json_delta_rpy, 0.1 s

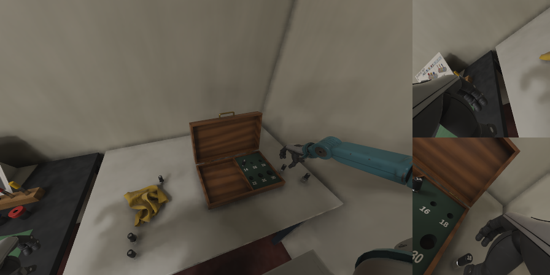R 441 -560 894, 0 -1 -100, 99 -17 0, 46, tips 15 16 124, 24 77 125, 6 77 125. L 345 407 945, 8 4 -100, -92 -37 -9, 36, tips 15 -22 124, 24 -72 125, 6 -72 125. Base. Camera 128 -26 1440, 73 -23 -64, -31 -95 0

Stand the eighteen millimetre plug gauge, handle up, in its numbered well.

{"right": {"position": {"x": -0.1, "y": 0.1, "z": -5.9}, "grip": 0.29, "thumb": {"thumb_x": 0.0, "thumb_y": 6.0, "thumb_z": 0.0}, "index": {"index_x": 0.0, "index_y": -5.0, "index_z": 0.0}, "middle": {"middle_x": 0.0, "middle_y": -6.0, "middle_z": 0.0}}, "left": {"grip": 0.38}}
